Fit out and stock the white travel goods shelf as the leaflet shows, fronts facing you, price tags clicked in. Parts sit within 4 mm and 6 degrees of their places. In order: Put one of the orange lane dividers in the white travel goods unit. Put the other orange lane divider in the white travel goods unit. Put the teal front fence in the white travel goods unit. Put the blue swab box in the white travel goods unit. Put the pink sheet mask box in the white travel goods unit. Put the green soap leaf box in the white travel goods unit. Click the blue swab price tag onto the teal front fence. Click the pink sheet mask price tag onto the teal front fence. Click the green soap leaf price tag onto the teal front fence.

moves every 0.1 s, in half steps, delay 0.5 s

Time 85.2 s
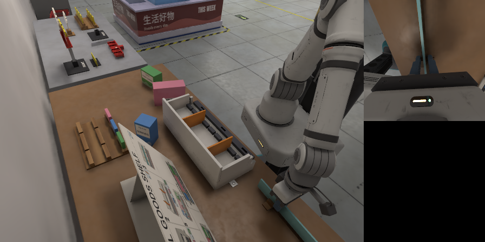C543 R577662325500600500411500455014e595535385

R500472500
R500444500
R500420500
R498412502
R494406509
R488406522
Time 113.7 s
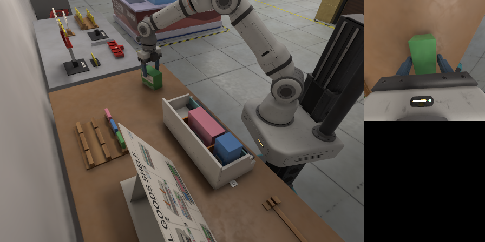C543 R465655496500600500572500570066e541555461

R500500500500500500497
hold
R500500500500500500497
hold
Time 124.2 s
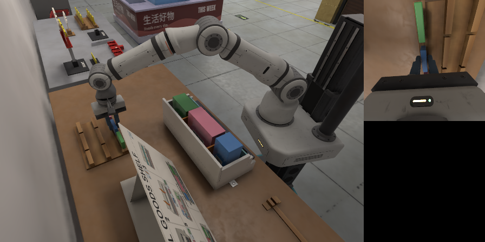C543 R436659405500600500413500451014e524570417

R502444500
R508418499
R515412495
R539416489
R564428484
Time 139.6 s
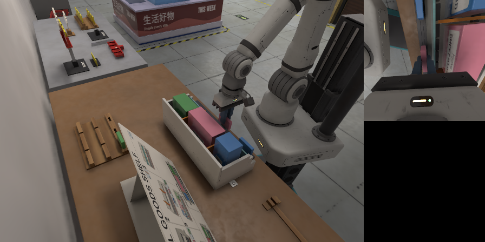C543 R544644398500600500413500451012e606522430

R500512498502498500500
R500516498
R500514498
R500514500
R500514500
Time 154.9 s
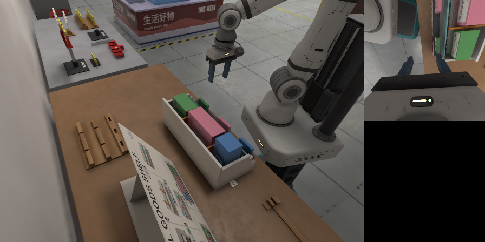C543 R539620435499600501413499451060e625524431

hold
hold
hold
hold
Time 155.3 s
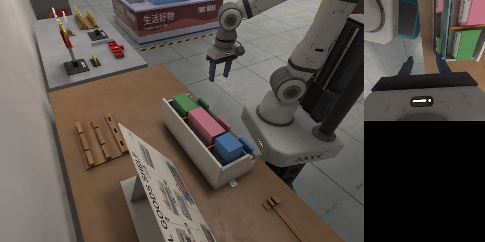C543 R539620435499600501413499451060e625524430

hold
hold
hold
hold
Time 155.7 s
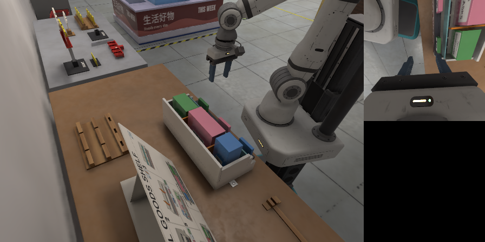C543 R539620435499600501413499451060e625524431

done
